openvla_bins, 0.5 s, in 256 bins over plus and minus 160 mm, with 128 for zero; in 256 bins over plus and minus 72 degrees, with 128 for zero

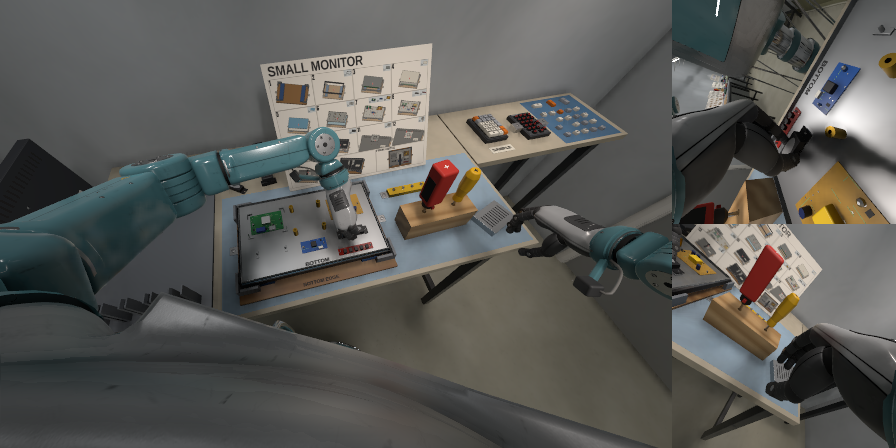R 387 33 495, -3 38 93, -16 -92 37, 34, tips 15 23 125, 21 72 125, 4 71 125. L 41 15 595, 33 42 84, -22 -84 50, 8, tips 16 -31 124, 15 -62 125, 6 -45 63. Base. Head 16 58. Camera 562, 0 -53 -85

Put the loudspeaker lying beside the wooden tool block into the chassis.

128 128 128 128 128 128 91 128 128 128 128 128 128 128 128 128 128 129 130 128 128 128 0 128 128 128 128 128 128 128 128 128 128 128 128 128 128
